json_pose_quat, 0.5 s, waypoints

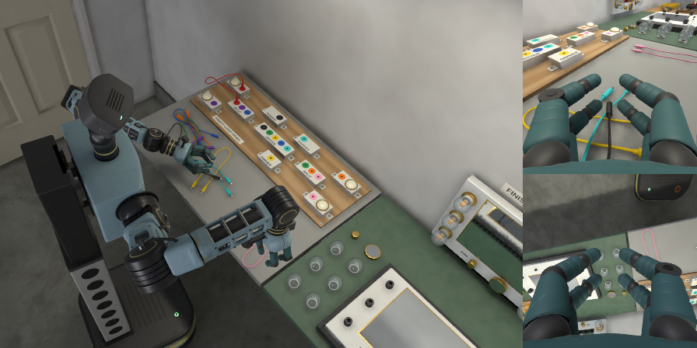R 322 -458 390, 0 0 -100, 0 100 0, 20, tips 19 -18 131, 19 18 131, -19 18 131, -19 -18 131. L 407 105 84, 70 -67 -26, -69 -72 0, 20, tips 19 18 131, 19 -18 131, -19 -17 131, -19 18 131. Base. Camera -66 -939 1500, 35 51 -79, 87 -48 7
{"right": {"position": [0.322, -0.458, 0.390], "rotation": [0.001, 0.000, -1.000, -0.001], "gripper": 0.020, "thumb": [0.019, -0.018, 0.131], "index": [0.019, 0.018, 0.131], "middle": [-0.019, 0.018, 0.131], "ring": [-0.019, -0.018, 0.131]}, "left": {"position": [0.407, 0.105, 0.084], "rotation": [0.227, 0.736, -0.297, 0.565], "gripper": 0.020, "thumb": [0.019, 0.018, 0.131], "index": [0.019, -0.018, 0.131], "middle": [-0.019, -0.017, 0.131], "ring": [-0.019, 0.018, 0.131]}, "base": [0.000, 0.000, 0.000]}

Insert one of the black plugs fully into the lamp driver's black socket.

{"right": {"position": [0.322, -0.458, 0.389], "index": [0.019, 0.019, 0.131], "middle": [-0.019, 0.019, 0.131], "ring": [-0.019, -0.019, 0.131]}, "left": {"position": [0.430, 0.083, 0.033], "rotation": [0.203, 0.780, -0.318, 0.499], "index": [0.019, -0.019, 0.131], "middle": [-0.019, -0.019, 0.131], "ring": [-0.019, 0.020, 0.131]}, "base": [0.000, 0.000, 0.001]}
